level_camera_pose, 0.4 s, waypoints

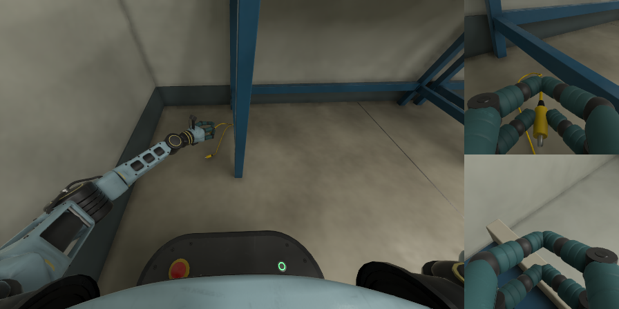R 159 -85 274, -62 -61 49, 71 -70 1, 0, tips 19 -4 129, 19 6 130, -19 5 130, -19 -5 130. L -101 509 560, 58 30 76, 80 -7 -59, 0, tips 19 5 131, 19 -6 131, -19 -13 132, -19 11 132. Base. Head -2 52. Camera 701, 0 79 61, 100 0 0
R540479318438439549571430501000t500500500i500500500m500500500r500500500 L475627390558530576580493441000t500500500i500500500m500500500r500500500 B500500500 E500500

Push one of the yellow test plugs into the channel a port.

Rt500526482i500460466m500462466r500538466 L455634392543553573587496451000t500489494i500519490m500520491r500480491
